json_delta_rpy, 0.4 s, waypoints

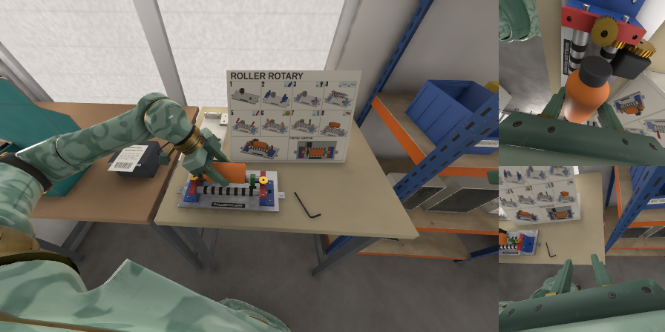R 432 -278 285, 50 28 -82, 49 -87 1, 34. L 414 193 105, 16 -50 -85, 95 30 0, 55. Base. Head 20 49. Camera 152 27 487, 61 23 -76, 35 -94 0

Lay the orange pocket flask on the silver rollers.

{"right": {"position": {"x": 0.1, "y": -0.2, "z": -0.1}}, "left": {"position": {"x": 0.4, "y": -0.1, "z": -3.3}, "rotation": {"roll": 0.0, "pitch": 0.0, "yaw": -0.1}, "grip": 0.41}, "head": {"pan": -0.1, "tilt": 0.0}}
